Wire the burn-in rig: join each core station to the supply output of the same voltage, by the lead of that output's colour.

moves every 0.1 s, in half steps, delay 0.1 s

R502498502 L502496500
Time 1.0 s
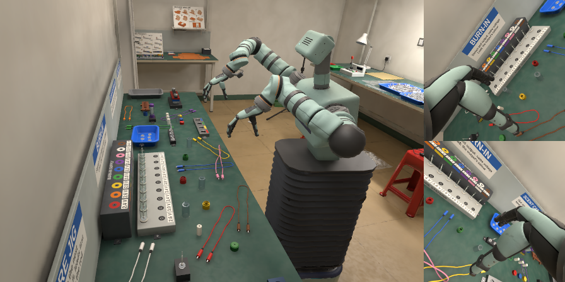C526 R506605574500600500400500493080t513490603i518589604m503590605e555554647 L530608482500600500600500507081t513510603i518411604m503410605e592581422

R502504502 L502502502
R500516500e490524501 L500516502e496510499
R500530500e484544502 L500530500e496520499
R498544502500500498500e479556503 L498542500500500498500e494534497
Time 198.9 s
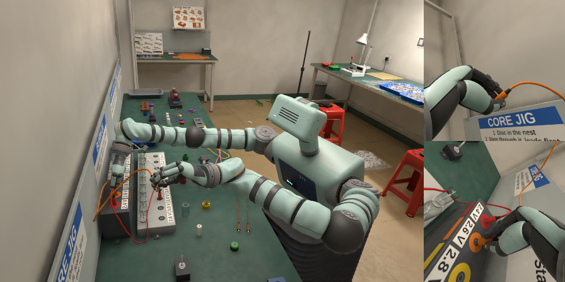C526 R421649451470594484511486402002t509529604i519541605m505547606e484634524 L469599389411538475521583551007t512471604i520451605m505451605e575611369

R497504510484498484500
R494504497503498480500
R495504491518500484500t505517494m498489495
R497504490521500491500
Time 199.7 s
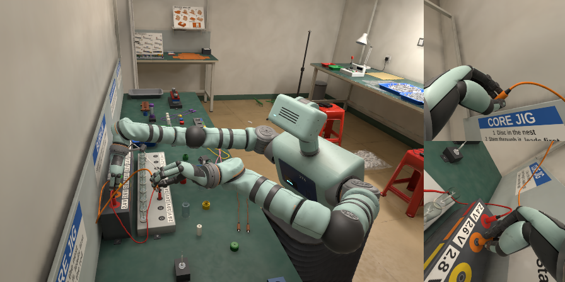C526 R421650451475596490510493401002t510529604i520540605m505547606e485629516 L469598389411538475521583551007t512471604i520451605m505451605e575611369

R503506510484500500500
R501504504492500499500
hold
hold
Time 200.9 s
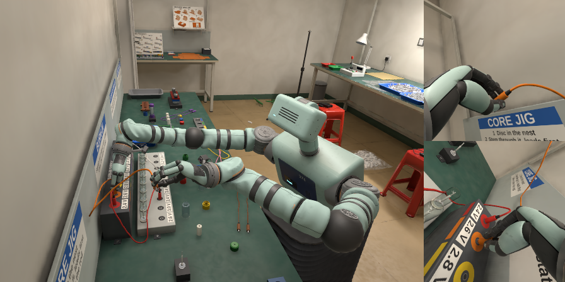C526 R421650452475595483510485402002t512529604i520540605m505547606e484633521 L469598389411538475521583551007t511472604i520453605m505451605e575611369

Rm499487493
Rm501487493
hold
hold
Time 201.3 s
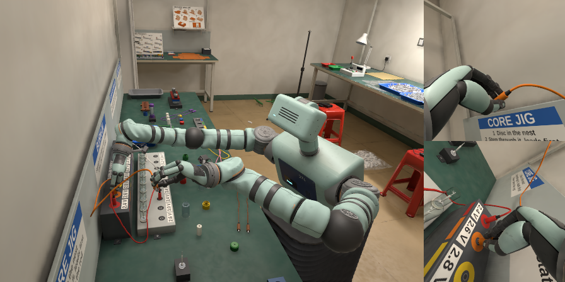C526 R421650452475595483510485402002t514529604i519541605m507547605e484633521 L469598389411538475521583551007t511472604i519453605m505451605e575611369

hold
R504500501
R504498501t502513496i500499500m497491496
Rt499504499i500501500m499497499
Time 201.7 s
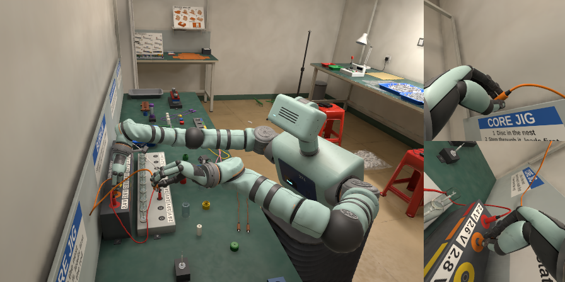C526 R421650452475595483510486402001t516529604i519540605m507546605e484633521 L469599389411538475521583551007t511472604i519453605m505451605e575611369

Rt498499500m501501500
Rt498498500i500502501m501501500
Rt499498500i500503501m501502499 Lt504485495m500507497
Rt500498500i500504501m500502499 L502498500
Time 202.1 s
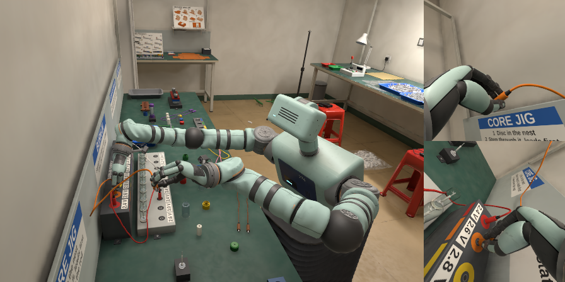C526 R421650452475595483510486402005t514526604i519541605m508549606e484633521 L469598389411538475521583551007t511472604i519453605m505451605e575611369

Rt500494500i500509501m500506499
Rt499494500i501518501m499507500
Rt499497500i501520498m498505500
Rt499501500i501514498m498502500
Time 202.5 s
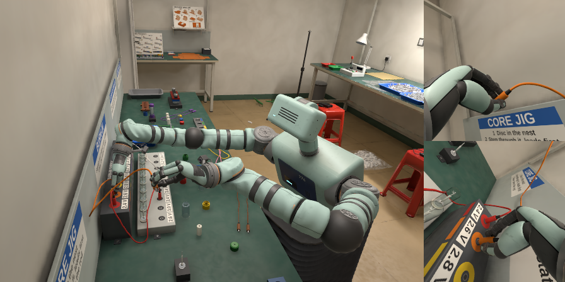C526 R421650452475595483510486402021t514521605i519554606m507556605e484633521 L469599389411538475521583551007t512472604i519452605m505451605e575611369

Ri500502499m499500500
Ri500497501
hold
Ri500498500
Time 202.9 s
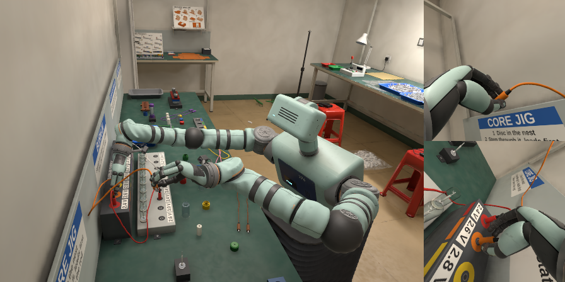C526 R421650452475595483510485402020t513523605i520557606m506556605e484633521 L469598389411538475521583551007t512472604i519452605m505451605e575611369

hold
Ri500499500
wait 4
R506498503
hold
hold
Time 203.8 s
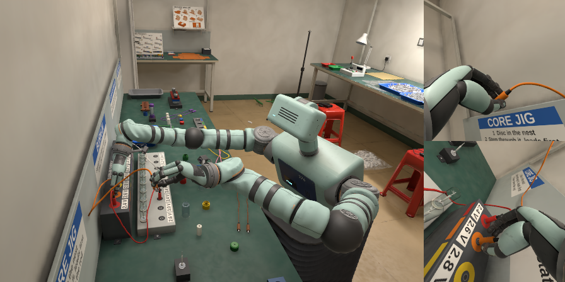C526 R421650452475595483510486402020t513523605i520555606m506556605e484633522 L469599389411538475521583551007t512472604i519452605m505451605e575611369

R504496501
hold
R504492501
R500486502
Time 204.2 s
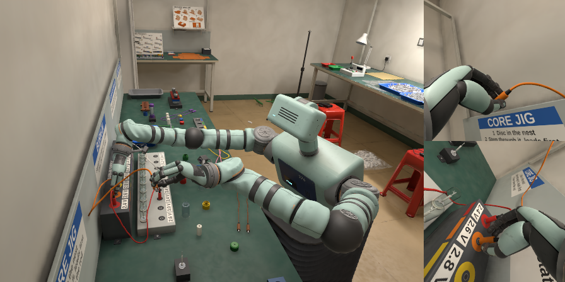C526 R421650452475595483510485402020t513523605i520555606m506556605e484633521 L469599389411538475521583551007t512472604i519452605m505451605e575611369

R498482502
R496478501
R498482500
R502490500500500500500
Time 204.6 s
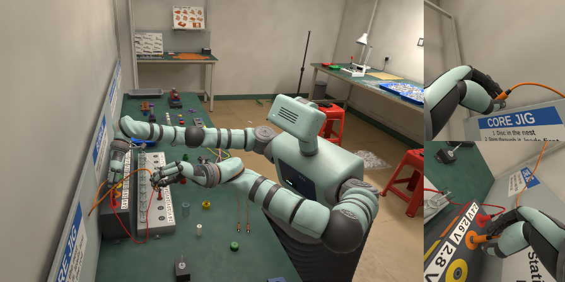C526 R419646452475595483510485402020t513523605i520555606m506556605e485629518 L469599389411538475521583551007t512472604i519452605m505451605e575611369

hold
hold
Rt500505500i500494500m499495500
hold
Rt500505500i500494500m500495500
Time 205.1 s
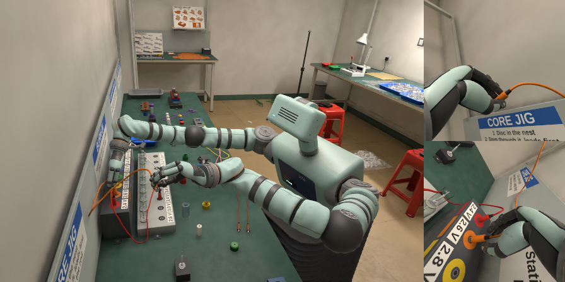C526 R419646452475596483510485402015t513525605i520552606m505553605e485629517 L469599389411538475522583551007t512472604i519452605m505451605e575611369

Rt500505500i500494500m500495500
Rt500505500i500494500m500495500
Rt500505500i500493499m500495500
Ri500498499m500495500
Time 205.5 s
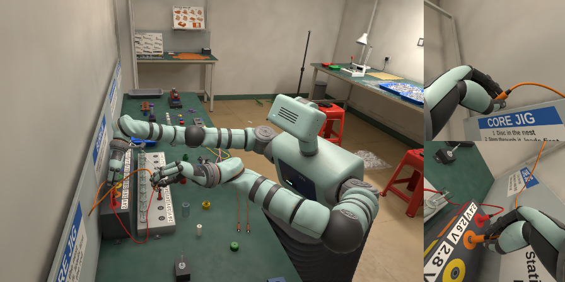C526 R419646452475595483510485402003t513530605i520546606m505547605e485629517 L469599389411538475521583551007t512472604i519452605m505451605e575611369

Rt500502499i500496499m500499500
Rt500507498i499494499m500498499
Rt501511496i498491498m500497498
Rt501513496i497491497m500496498
